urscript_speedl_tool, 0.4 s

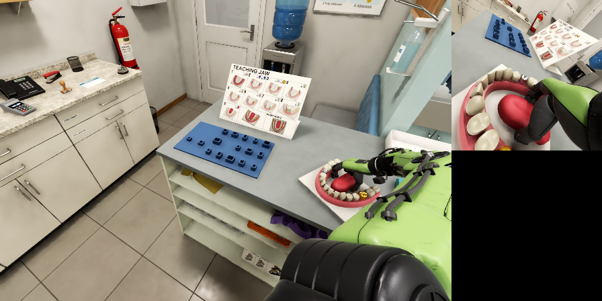R 464 634 519, 2 100 1, -49 0 87, 64, tips 15 9 124, 23 89 125, 6 86 125, -10 41 64. Base. Head -42 42. Camera 663, 0 67 74, 100 0 0

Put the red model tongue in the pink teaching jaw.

speedl(in_tool([-0.001, 0.000, -0.041, 0.01, 0.11, 0.00]), a=5)
rq_move(105)
set_thumb([0.000, -0.008, 0.000])
set_index([0.000, -0.002, 0.000])
set_middle([0.000, -0.004, 0.000])
set_ring([0.000, 0.003, -0.006])
set_base([0.000, 0.000, 0.000])
set_head([0.00, 0.00])
